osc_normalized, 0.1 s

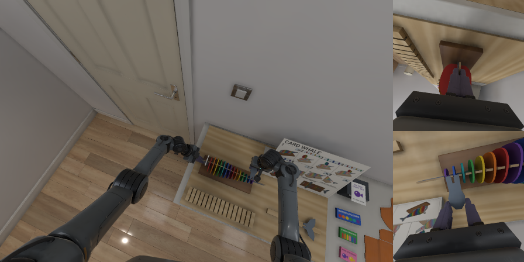R 411 -298 159, 0 0 -100, 24 97 0, 32. L 421 6 112, -16 -62 -77, 97 -25 0, 4. Base. Camera 218 8 1040, 39 5 -92, 13 -99 0

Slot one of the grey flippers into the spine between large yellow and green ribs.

[0.099, 0.111, -0.018, 0.000, 0.000, 0.000, 0.99, 0.000, 0.000, 0.000, 0.000, 0.000, 0.000, 1.00, 0.000, 0.000, 0.000]
